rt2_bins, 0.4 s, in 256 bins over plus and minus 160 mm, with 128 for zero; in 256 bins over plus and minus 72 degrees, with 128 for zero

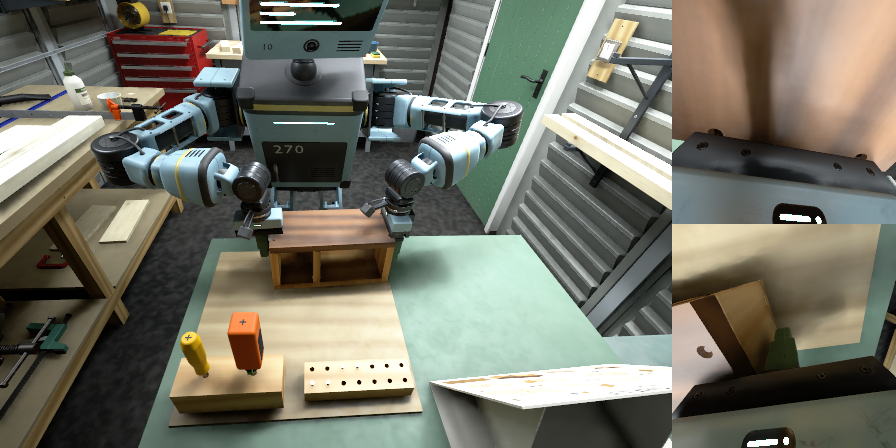R 436 -106 881, 0 3 -100, 5 -100 -3, 0. L 420 227 881, 0 -2 -100, -100 -5 0, 80. Base. Camera 1045 13 1461, -78 8 -63, 7 100 4

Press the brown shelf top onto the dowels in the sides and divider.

0 128 128 123 128 128 128 255 128 128 124 128 128 128 70 128 128 128
